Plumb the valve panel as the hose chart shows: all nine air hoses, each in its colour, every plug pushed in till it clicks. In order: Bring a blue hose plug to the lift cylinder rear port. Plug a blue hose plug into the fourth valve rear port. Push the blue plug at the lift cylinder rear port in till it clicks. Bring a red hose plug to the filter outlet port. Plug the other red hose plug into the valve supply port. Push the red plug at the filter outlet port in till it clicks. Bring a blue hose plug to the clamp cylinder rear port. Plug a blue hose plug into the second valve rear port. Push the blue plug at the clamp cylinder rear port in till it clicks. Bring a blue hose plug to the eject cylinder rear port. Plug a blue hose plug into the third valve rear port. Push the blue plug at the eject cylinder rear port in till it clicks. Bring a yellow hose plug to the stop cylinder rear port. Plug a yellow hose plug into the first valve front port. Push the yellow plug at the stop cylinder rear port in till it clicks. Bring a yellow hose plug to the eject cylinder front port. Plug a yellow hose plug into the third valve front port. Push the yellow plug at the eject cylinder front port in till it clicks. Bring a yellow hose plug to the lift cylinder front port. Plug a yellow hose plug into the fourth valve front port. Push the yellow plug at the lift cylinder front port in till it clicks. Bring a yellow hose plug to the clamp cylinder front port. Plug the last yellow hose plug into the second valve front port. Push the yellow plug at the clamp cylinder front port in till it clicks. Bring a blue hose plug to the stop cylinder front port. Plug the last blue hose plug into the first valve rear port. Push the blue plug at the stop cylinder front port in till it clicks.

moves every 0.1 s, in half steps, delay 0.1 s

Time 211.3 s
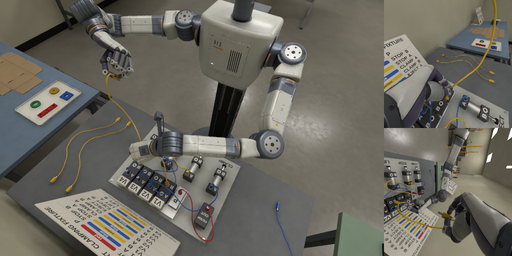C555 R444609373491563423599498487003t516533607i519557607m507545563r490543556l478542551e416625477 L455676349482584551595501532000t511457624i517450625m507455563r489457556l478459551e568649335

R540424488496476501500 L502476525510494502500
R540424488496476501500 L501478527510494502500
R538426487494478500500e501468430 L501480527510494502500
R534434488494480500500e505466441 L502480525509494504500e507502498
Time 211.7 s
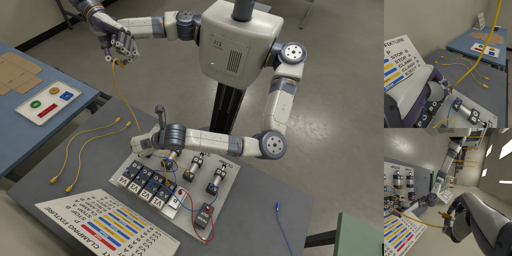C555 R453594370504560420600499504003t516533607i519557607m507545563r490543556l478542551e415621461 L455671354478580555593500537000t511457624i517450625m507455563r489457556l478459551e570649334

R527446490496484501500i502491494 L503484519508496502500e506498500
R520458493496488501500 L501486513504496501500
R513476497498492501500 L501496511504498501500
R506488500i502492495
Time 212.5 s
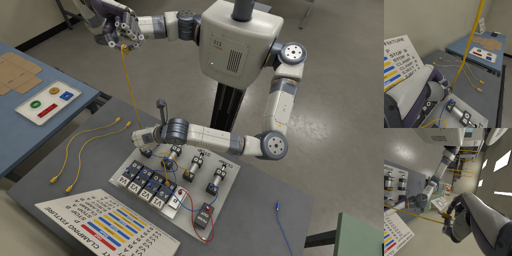C555 R459582368513557419599500516003t516533607i520557607m507545563r490543556l478542551e416614449 L455668359475577559592500540000t511457624i517450625m507455563r489457556l478459551e571649334

Lt506477490i504523488m500500502r500500501l500500501
Lt504499498i500501498m500501506r501503503l500501503
Lt504518500i498482500m500503508r500502505l501502507
Lt504522500i498477500m500501508r500501508l501501504
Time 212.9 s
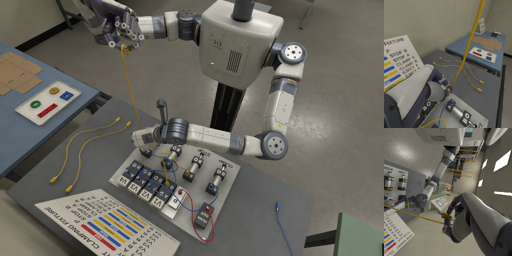C555 R459582368513557419599500516003t516533607i520557607m507545563r490543556l478542551e416614449 L455668359475577559592500540000t512458624i517449625m507456567r490459558l478459553e571649334

Li498481501m500500503
Lt500508500i499492500m500500502r500500504l500500502
Li500499500m500500502r500500502
hold
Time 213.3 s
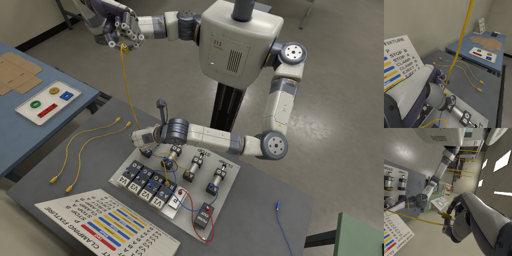C555 R459582368513557419599500516003t516533607i520557607m507545563r490543556l478542551e416615449 L455668359475577559592500540021t515478624i515428625m507457573r490460565l478460558e571649334

Ll501500501
hold
hold
Ll500501501
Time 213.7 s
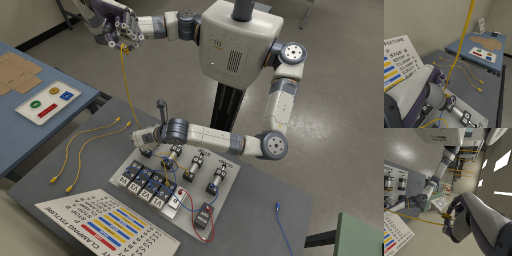C555 R459582368513557419599500516003t516533607i520557607m507545563r490543556l478542551e416615449 L455668359475577559592500540021t515478624i515428625m507457574r490460566l479460559e571649334

R500496500
R500494500
R500488500 L505500497498498500500
R500484500 L512500493495498497500
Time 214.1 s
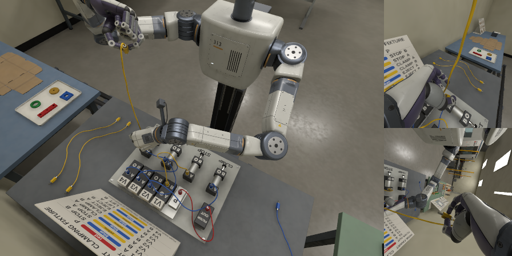C555 R459582368513557419599500516003t516533607i520557607m507545563r490543556l478542551e416614449 L455668359475577559592500540021t515478624i515428625m507457574r490460566l478461560e571649334

R500478500 L522500485491496496500
R500474500 L532502479487496495500
R500472500 L544504474484496492500
R502472499 L551504470480494489500
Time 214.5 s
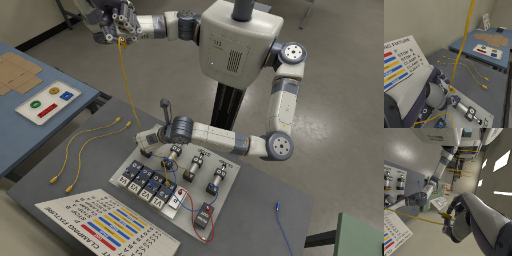C555 R459577368513557419599500516003t516533607i520557607m507545563r490543556l478542551e417612447 L460669355476582552591500542021t515478624i515428625m507457574r490460566l478461560e574648332

R500474498 L554504466478492488500
R500478500 L554504466478492490500
R500484500 L549504471482494491500
R500488500 L543504476484496492500
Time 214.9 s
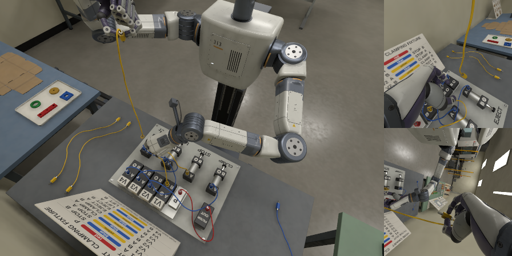C555 R459572368513558419599500516003t516533607i520557607m507545563r490543556l478542551e418608444 L471670348480590538588500547021t515478624i515428625m507457574r490460566l478461560e583645329

L532504481487498493500
L522502485491498494500
L510502492495498497500
hold
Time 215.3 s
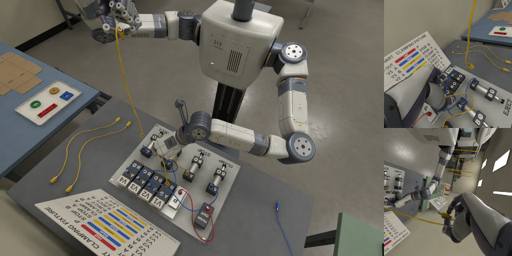C555 R459571368513557419599500516003t516533607i520557607m507545563r490543556l478542551e418607444 L478670344483594530587500549021t515478624i515428625m507457574r490460566l478461560e588642328

hold
Rt502507497
hold
L498500501502500500500
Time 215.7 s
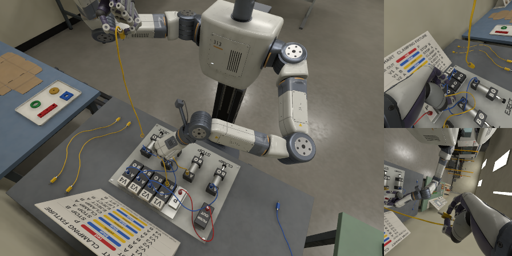C555 R459571368513557419599500516003t517533607i520557607m507545563r490543556l478542551e418607444 L478671344483594529587500549021t515478624i515428625m507457574r490460566l478461560e588642328

L493502502508500502500
L484506504515498506500
L475510508523496508500e492516506
L468512511528494511500
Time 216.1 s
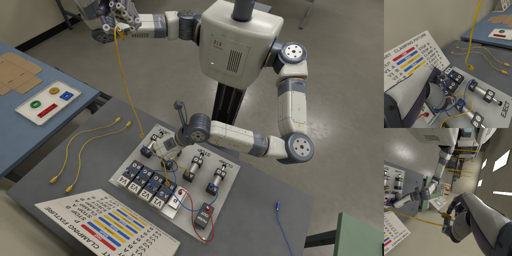C555 R459571368513557419599500516003t518533607i520557607m507545563r490543556l478542551e418607444 L475671345480591536587499550021t515478624i515428625m507457574r490460566l478461560e588644328

L466512512530494512500
L466514512530494512500
L466512512530494512500
L466514512532494512500
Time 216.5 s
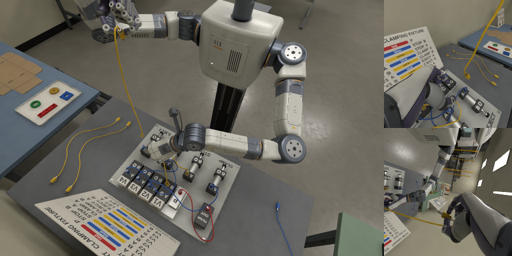C555 R459571368513557419599500516003t518533607i520557607m507545563r490543556l478542551e418607444 L468673348472580553585495553021t515478624i515428625m507457574r490460566l478461560e585649331

L466514512531494514500
L468512511528494511500
L475510508520494509500
L484506506513496505500
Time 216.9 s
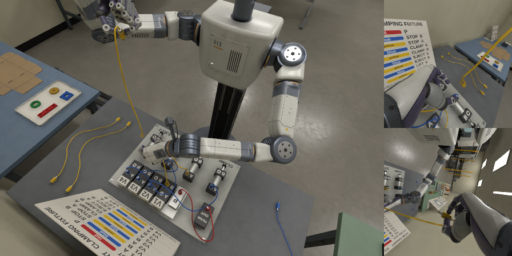C555 R459571368513557419599500516003t518533607i520557607m507545563r490543556l478542551e418607444 L462675350464566566584491554021t515478624i515428625m507457574r490460566l478461560e582656335

hold
L498500500
hold
hold
L497496505500500502500
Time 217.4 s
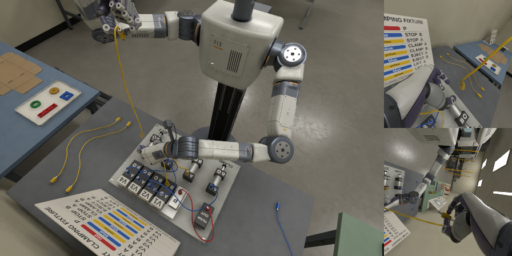C555 R459571368513557419599500516003t518533607i520557607m507545563r490543556l478542551e418607444 L460676351462561569583490555021t515478624i515428625m507457574r490460566l478461560e581658336

L493492511
L490488516499502504500
L487486519497502503500
L484484521497502503500
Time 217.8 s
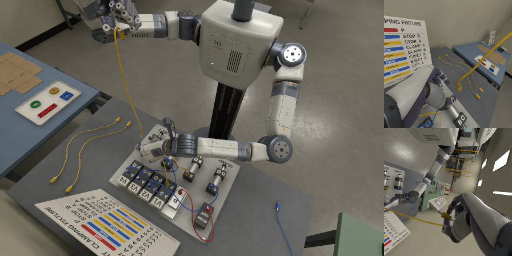C555 R459571368513557419599500516003t518533607i520557607m507545563r490543556l478542551e418607444 L458674353461561569583492554021t515478624i515428625m507457574r490460566l478461560e580658336

L484484521497502503500
L487486517
L490490514498500501500
hold
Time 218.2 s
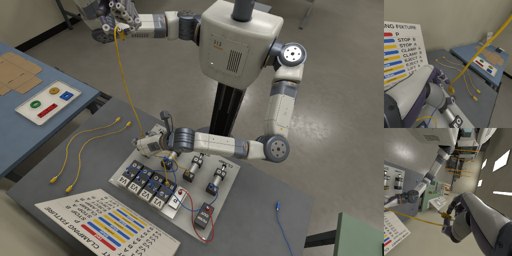C555 R459571368513557419599500516003t518533607i520557607m507545563r490543556l478542551e418607444 L455671357461562568584494554021t515478624i515428625m507457574r490460566l478461560e577658337

hold
hold
Lt500496500i500504500
L502500499500502500500
L504500499500504502500t500496500i500504500
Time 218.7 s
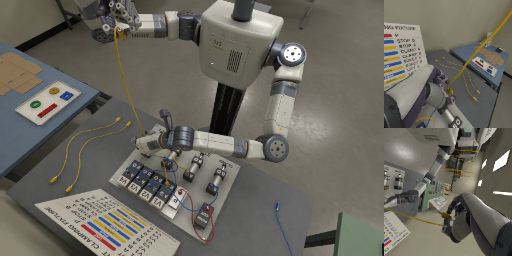C555 R459571368513557419599500516003t518533607i520557607m507545563r490543556l478542551e418607444 L455671358460562568584495554018t515476624i515430625m507457574r490460566l478461560e576658337

L504500499498504501500t500497500i500504500
L504500499t500497500i500504500
L504500499t500497500i500505500
Lt500497500i500505500
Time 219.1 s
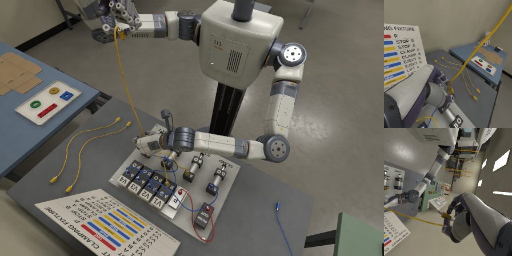C555 R459571368513557419599500516003t518533607i520557607m507545563r490543556l478542551e418607444 L456671357461562568585496552011t515472624i515435625m507457574r490460566l478461560e577657337

Lt500497500i500505500
Lt500497500i501505500
Lt500502500i501505500
Li501505500
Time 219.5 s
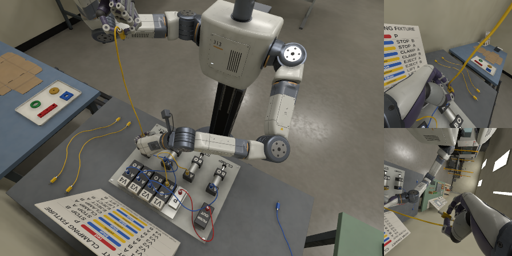C555 R459571368513557419599500516003t518533607i520557607m507545563r490543556l478542551e418607444 L456671357461562568585496552005t515469624i516441626m507457574r490460566l478461560e577658336

Li500505500
R496508501500502500500t499507496 L499502498496502499500i500506500
R491520504502504499500 L499504496494502499500t500494499i500505498
R482538506502510499500 L498506491489504495500t501482495i503515493m500500498r500500498l501499498
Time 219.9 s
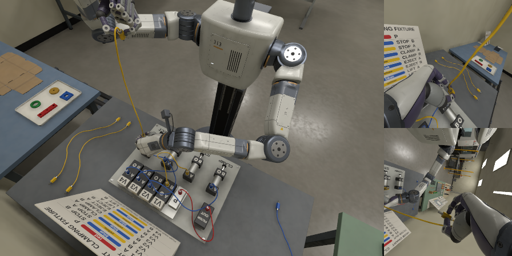C555 R459572368512558419599500515003t517533607i520557607m507545563r490543556l478542551e418608444 L456671357462564567586496552006t515473624i516446626m507457574r490460566l478461560e577657336

R475554508502514499500e488530547 L498510485485504492500t503471490i505524487m500500497r500500497
R468570512504518499500e488538565 L495512480480506491500t504469488i506527485m500500497r500500497l501500497e493486496
R464580513504520499500e490540574 L495518478476506490500i505528485m500500497r500500497l501500497e484470490
R462586513506522500500 L496518476472506489500m500500497r500500497
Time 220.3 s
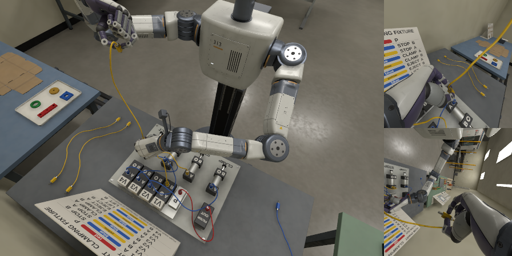C555 R453584370504560420600499504003t517533607i520557607m507545563r490543556l478542551e416614453 L456674354468573561587498549003t514469624i516447625m507457571r490460563l479461557e575655336

R460588512506524500500 L497518472470506486500m500500497r500500497l500500498
R460588512507524498500t500506497 L496520474470508486500m500500497r500500497l500500498
R460586512505524497500 L494520474472508489500
R460588512507522498500 L496524476474506489500m500500497r500499497l500499498
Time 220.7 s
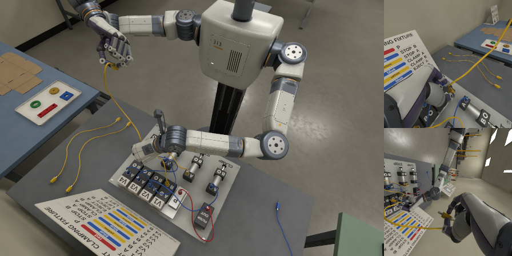C555 R444602372492563423599498488003t517533607i520557607m507545563r490543556l478542551e415622469 L455678348478586546589499545002t514469624i517447625m507457567r490460560l479460554e571648334

R460590512506522500500 L496526476478504490500
R462588513506524500500t501507496i501491494e514496574 L497530479482504491500
R460588512504524499500t500506497i500492495e517490572 L497534479487504495500m500499498r500499499l500499499
R460586512504524499500e517488562 L499538481492502498500
